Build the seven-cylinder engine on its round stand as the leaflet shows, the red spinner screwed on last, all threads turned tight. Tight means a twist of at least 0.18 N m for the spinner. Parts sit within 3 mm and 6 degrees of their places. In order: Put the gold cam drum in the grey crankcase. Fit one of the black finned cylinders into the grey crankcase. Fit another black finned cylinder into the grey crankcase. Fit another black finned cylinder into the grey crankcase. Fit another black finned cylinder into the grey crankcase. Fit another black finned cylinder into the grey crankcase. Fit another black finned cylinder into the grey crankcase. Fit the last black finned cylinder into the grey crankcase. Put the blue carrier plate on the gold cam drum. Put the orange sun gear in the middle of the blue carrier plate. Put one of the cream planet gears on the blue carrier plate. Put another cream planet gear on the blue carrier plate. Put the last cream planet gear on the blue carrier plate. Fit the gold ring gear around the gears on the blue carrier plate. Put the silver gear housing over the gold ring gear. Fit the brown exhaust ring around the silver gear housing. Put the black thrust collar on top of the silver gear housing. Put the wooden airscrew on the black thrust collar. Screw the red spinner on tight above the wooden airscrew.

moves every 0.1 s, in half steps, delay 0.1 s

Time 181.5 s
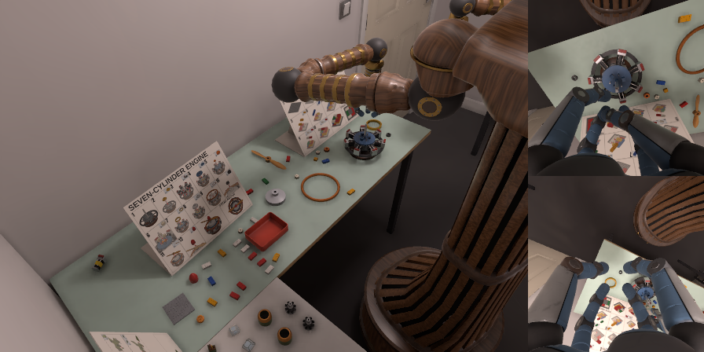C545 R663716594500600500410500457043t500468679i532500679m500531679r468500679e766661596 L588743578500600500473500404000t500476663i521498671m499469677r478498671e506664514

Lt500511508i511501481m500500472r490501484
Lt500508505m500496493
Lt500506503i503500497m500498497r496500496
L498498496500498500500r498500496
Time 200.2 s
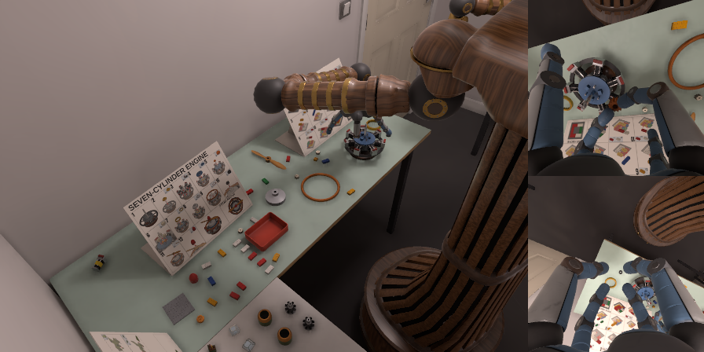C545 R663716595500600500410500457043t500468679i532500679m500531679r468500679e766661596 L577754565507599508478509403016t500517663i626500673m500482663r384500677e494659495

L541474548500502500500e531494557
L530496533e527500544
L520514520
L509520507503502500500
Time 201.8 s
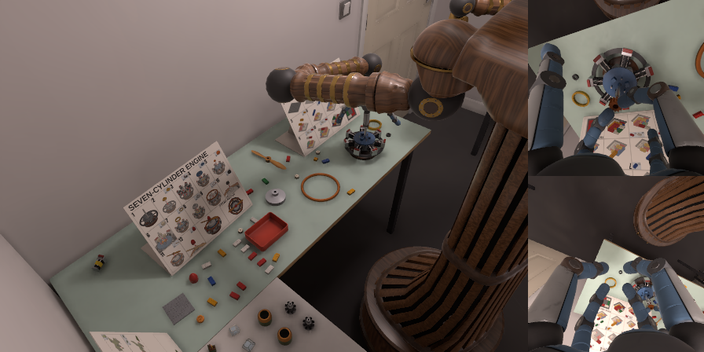C545 R663715594500600500410500457043t500468679i532500679m500531679r468500679e766661596 L588754578507599510476511404016t500517663i626500673m500482663r384500677e502661509

L500510497
L500514497
L500518497
L500520497
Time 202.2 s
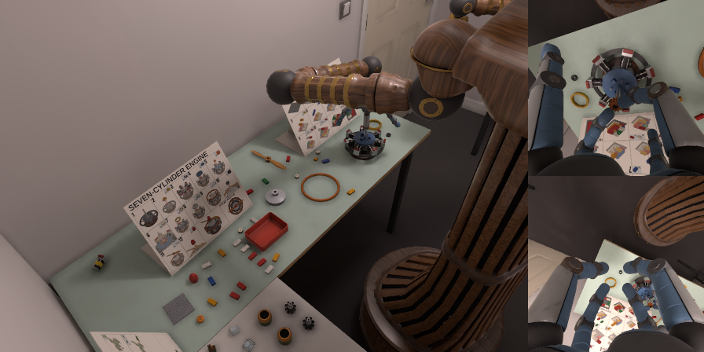C545 R663716594500600500410500457043t500468679i532500679m500531679r468500679e766661596 L588756578507599510476512404016t500517663i626500673m500482663r384500677e502663509

L500518497e505506504
L500520497m500508495
L498524496
L498528496
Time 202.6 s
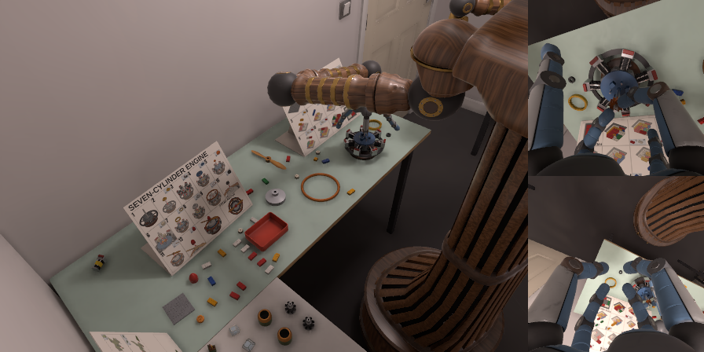C545 R663715594500600500410500457043t500468679i532500679m500531679r468500679e766661596 L588761578507599510476512404016t500517663i626500673m499482662r384500677e503665509

L500530497
L500530497
L500530497
L501524496
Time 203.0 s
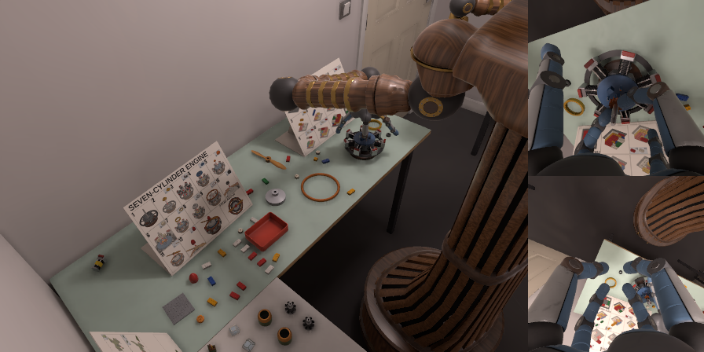C545 R663716594500600500410500457043t500468679i532500679m500531679r468500679e766661596 L587768578507599510476512404016t500517662i626500673m500482663r384500677e504669509

L501516496e505506504
L498510496
L498506496
hold
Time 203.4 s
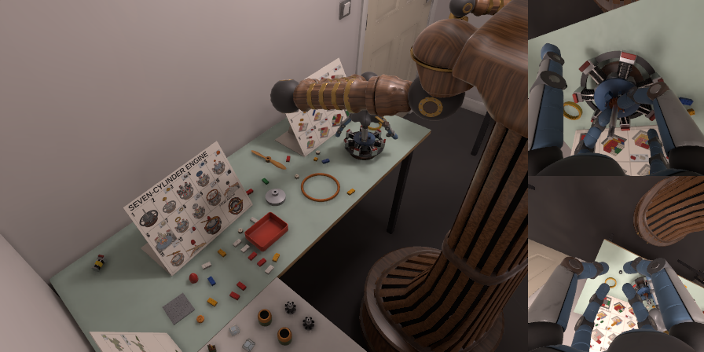C545 R663716595500600500410500457043t500468679i532500679m500531679r468500679e766661596 L587772578507599510476512404016t500517662i626500673m500482663r384500677e504671509

L500502497
Lt500497499m501509493
hold
Lt500498499i503500498m501507495
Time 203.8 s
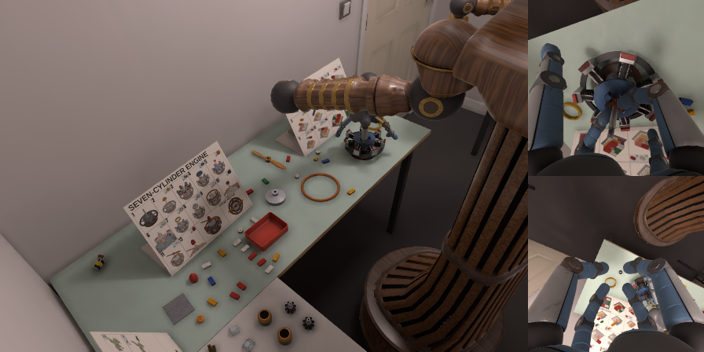C545 R663716594500600500410500457043t500468679i532500679m500531679r468500679e766661596 L587772578507599510476512404016t500516661i626500673m500481663r384500677e505671509

Lt500499500i501500499m500503499
Lt500501500i501500500m500499500
Lt500502500
Lt500503500i502500499m500498500
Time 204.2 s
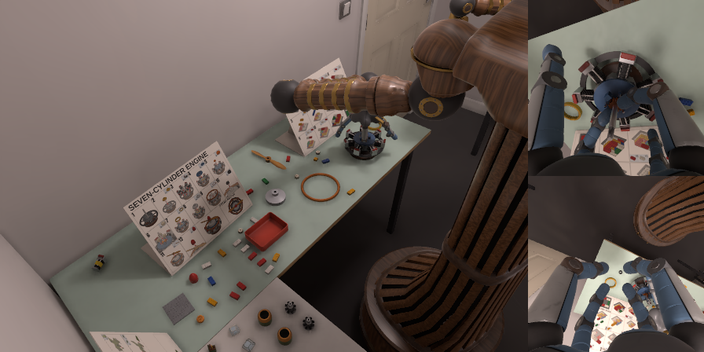C545 R663716594500600500410500457043t500468679i532500679m500531679r468500679e766661596 L587772578507599510476512404016t500516661i624500674m500481664r384500677e505671509

Lt500504501m500497500
Lt500508502i505500497m500494500r493500497
Lt500510503i511500492r483500491
Lt500510503i509500494r481500489
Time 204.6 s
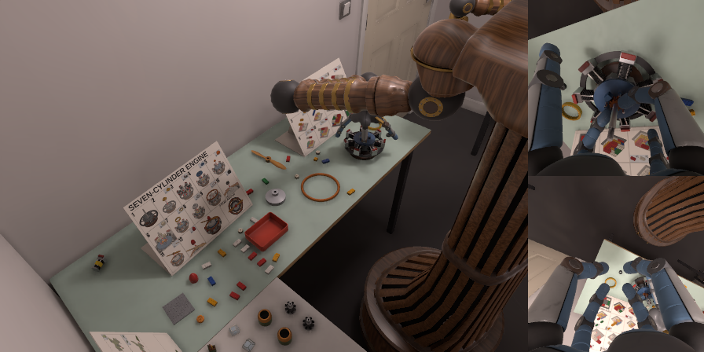C545 R663716594500600500410500457043t500468679i532500679m500531679r468500679e766661596 L588772578507599510476512404022t500519660i627500673m500478663r383500677e505671509

Lt500508503i513500490r484500489
Lt500506503i510500492r486500490
Lt500499501i506500495r489500491
Lt500497500i506500495r492500494
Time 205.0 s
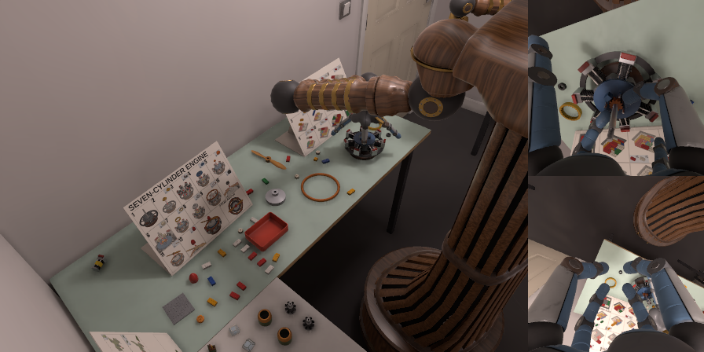C545 R663716594500600500410500457043t500468679i532500679m500531679r468500679e766661596 L587773578507599510476512404035t500529663i640500663m500475663r362500664e505671509

Lt500496499
Lt500498499i504500496r495500496
L500496497t500497500m500503500r497500497
L500482497t500498499i500500499m500503498
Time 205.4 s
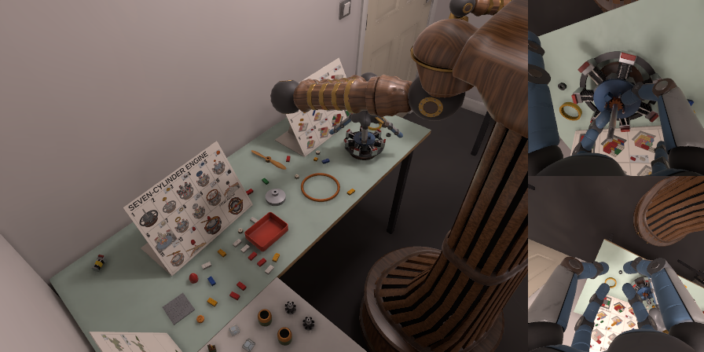C545 R663715594500600500410500457043t500468679i532500679m500531679r468500679e766661596 L587772578507599510476512404032t500526663i645500659m500475663r356500660e505671509

L500464497t500495497i496500504m500508495r503500502
L500444497t500499499i501500500m500502499r499500500
L500428497t500497498i497500503m500505498r503500503e491456505
L497408498t500501501i502500498m500498502r498500498e488442506
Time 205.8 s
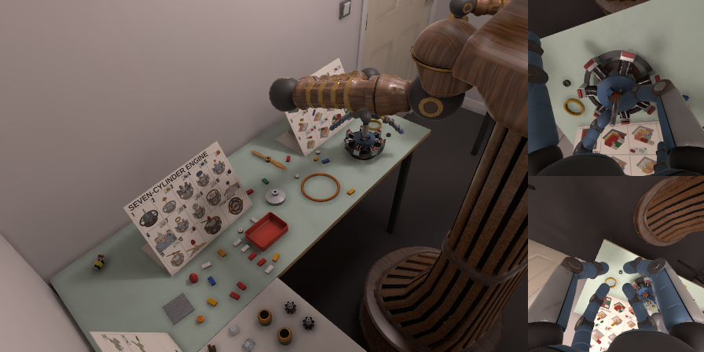C545 R663716594500600500410500457043t500468679i532500679m500531679r468500679e766661596 L588765577507599511476512404023t500522661i644500659m500480660r357500659e503668508

L494394495499502502500t500500502m500497502e486438502
L477390487t500501502r498500498e478434486
L459394478497504500500i505500496e469432465
L435410467496504502500e460440444
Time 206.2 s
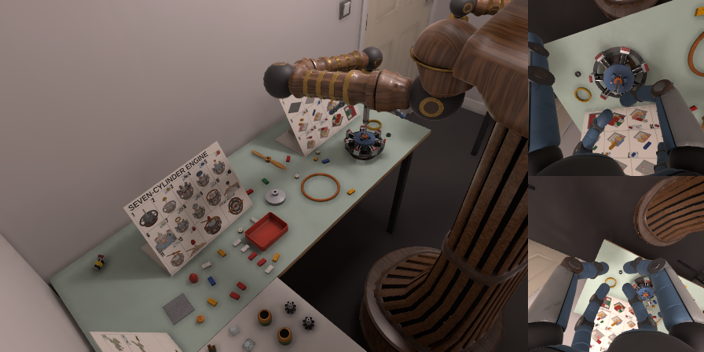C545 R663716595500600500410500457043t500468679i532500679m500531679r468500679e766661596 L585743577506599511475512404025t500523663i643500661m500478662r355500658e499654507

L415428459496504502500i503500497e455450424
L401450451496506502500i501500499e455460409
L394466447496506502500e460468402
L391480448496506502500e465474402
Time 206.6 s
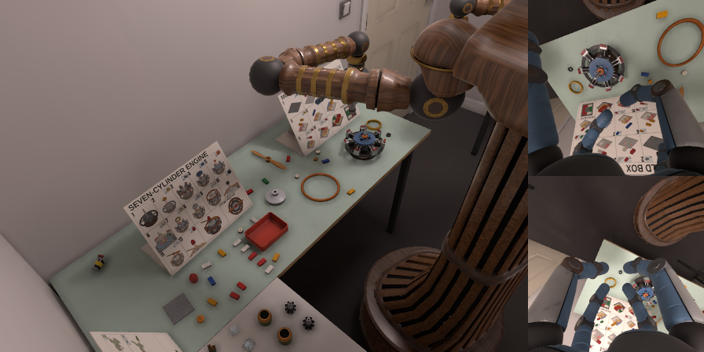C545 R663716594500600500410500457043t500468679i532500679m500531679r468500679e766661596 L568727568505599509471510405026t500523663i646500657m500477663r354500657e490642491

L391492448496504502500e474482403
L391502448496504502500e478488404
L392514446495506503500e485496412
L396532448495506503500e491506424
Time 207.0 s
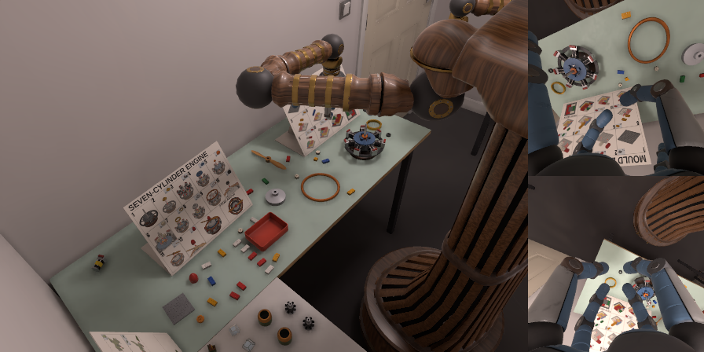C545 R663715594500600500410500457043t500468679i532500679m500531679r468500679e766661596 L544725557505600506467507406026t500523663i646500657m500477663r354500657e483638468

L403550452495506503500e492516433
Re495500503 L415566459496504505500e498526448
L429582464498504503500e500536462
L444598471498504503500e502546481
